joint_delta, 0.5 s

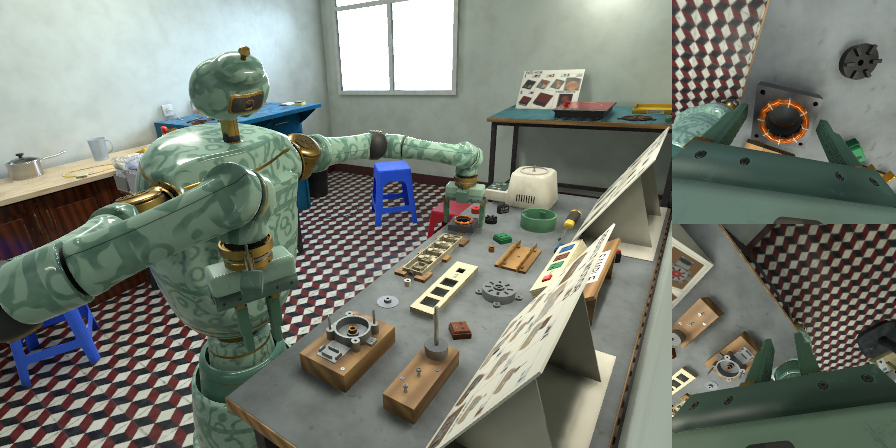R joints 114 67 -82 119 -125 131 37, 433 -309 209, 1 -1 -100, -51 -86 1, 30. L joints 69 79 -61 77 117 -102 -59, 457 591 32, -2 0 -100, 100 5 -2, 96. Torso joints 230. Base. Camera 807 -653 581, -51 76 -39, 85 53 -8

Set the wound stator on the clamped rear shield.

L496498499498496509501460
